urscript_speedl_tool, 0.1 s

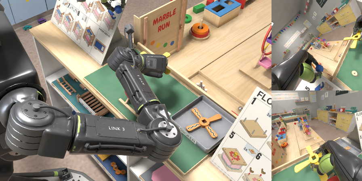R 71 824 893, 6 75 66, 100 -1 -8, 20, tips 16 22 124, 16 68 126, 7 45 63, -10 43 56, -22 41 51. L -68 721 1095, 27 94 20, -94 31 -16, 13, tips 15 -27 124, 15 -65 126, 6 -45 63, -10 -43 56, -22 -41 51. Base. Camera 994, 0 73 68, 100 0 0

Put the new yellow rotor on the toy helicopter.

speedl(in_tool([-0.054, -0.061, -0.043, 0.00, 0.00, 0.00]), a=5) # right
rq_move(243) # right
set_thumb([0.000, 0.000, 0.000]) # right
set_index([0.000, 0.000, 0.000]) # right
set_middle([0.000, 0.000, 0.000]) # right
set_ring([0.000, 0.000, 0.000]) # right
set_little([0.000, 0.000, 0.000]) # right
speedl(in_tool([0.000, 0.000, 0.000, 0.00, 0.00, 0.00]), a=5) # left
rq_move(255) # left
set_thumb([0.000, 0.000, 0.000]) # left
set_index([0.000, 0.000, 0.000]) # left
set_middle([0.000, 0.000, 0.000]) # left
set_ring([0.000, 0.000, 0.000]) # left
set_little([0.000, 0.000, 0.000]) # left
set_base([0.000, 0.000, 0.00])
